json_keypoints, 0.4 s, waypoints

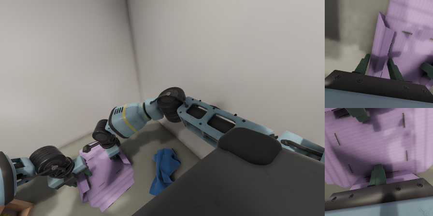R 517 23 14, 0 10 -100, 99 16 1, 0. L 487 168 20, 2 -5 -100, 16 -99 5, 50. Base. Camera 150 -47 583, 64 -41 -65, -55 -84 0
{"right": {"points": [517.0, 11.0, 133.8, 506.9, 20.9, 14.2, 526.6, 24.1, 14.5]}, "left": {"points": [485.2, 173.0, 139.5, 493.1, 133.0, 21.3, 481.5, 202.3, 18.0]}, "base": [0.0, 0.0, 0.000]}

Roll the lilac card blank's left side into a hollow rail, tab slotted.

{"right": {"points": [517.5, 9.9, 116.8, 506.8, 20.5, -2.7, 526.5, 23.7, -2.5]}, "left": {"points": [484.0, 189.8, 152.2, 494.3, 130.7, 43.0, 483.6, 195.4, 27.7]}}
